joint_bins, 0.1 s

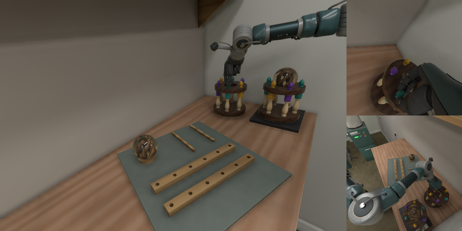R joints 83 70 -88 86 -127 76 -100, 578 -487 183, 0 4 -100, 53 -85 -3, 10, tips 15 32 124, 24 57 125, 6 55 125, -10 43 56, -22 42 51. Torso joints 791. Base. Camera 300 300 421, 57 -70 -44, -80 -60 -9

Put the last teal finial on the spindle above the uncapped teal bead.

128 128 128 127 128 128 128 0 128 128 128 128 128 128 128 128 128 128 128 128 128 128 128 128 128 128 128
